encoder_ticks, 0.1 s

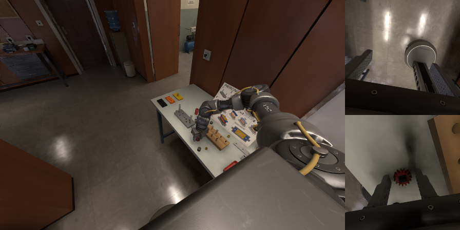R joints 70 53 -110 91 -54 -12 -46, 446 -421 15, 0 0 -100, -13 -99 0, 47. L joints -27 138 29 105 -70 38 136, 465 429 470, 0 0 -100, 0 -100 0, 110. Torso joints 900. Base. Head -28 46. Camera 121 -38 747, 61 -33 -72, -47 -88 0
2844,2649,797,3079,1435,1907,1520,47,1741,3620,2382,3244,1254,2479,3595,110,900,0,0,2048,1730,2570

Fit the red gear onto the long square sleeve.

2843,2649,797,3078,1435,1909,1519,23,1741,3620,2382,3243,1255,2479,3595,110,900,0,0,2048,1731,2571
